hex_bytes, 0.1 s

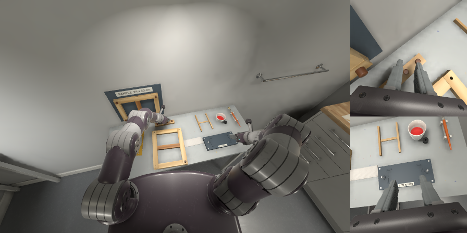R 394 755 404, -14 84 53, 97 0 25, 48. L -68 878 623, 37 78 50, 80 1 -60, 27. Base. Camera 944, 0 80 59, 100 0 0

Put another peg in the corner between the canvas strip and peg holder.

8008008008008008007E37BD7F5854800800800B71800800800
